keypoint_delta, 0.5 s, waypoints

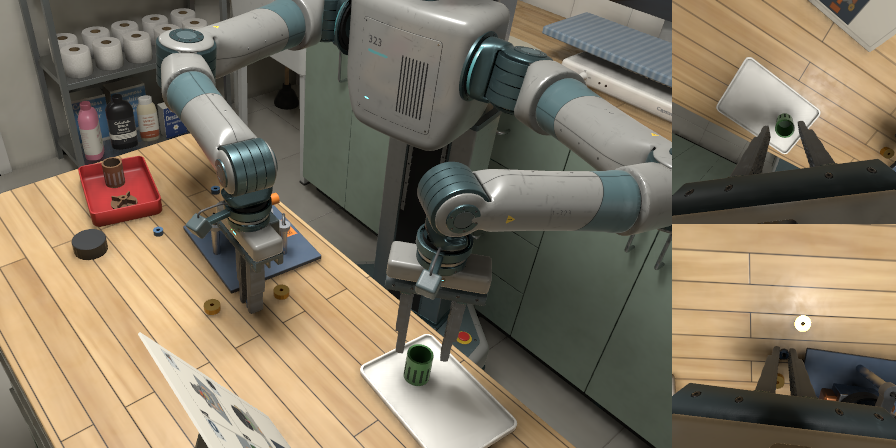R -97 762 763, 0 100 0, -55 0 83, 17. L 162 701 622, 0 100 1, -98 0 20, 52. Camera 777, 3 62 79, 100 -5 0

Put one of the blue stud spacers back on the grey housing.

R531390584490500514508500487 L500500500500500500500500500
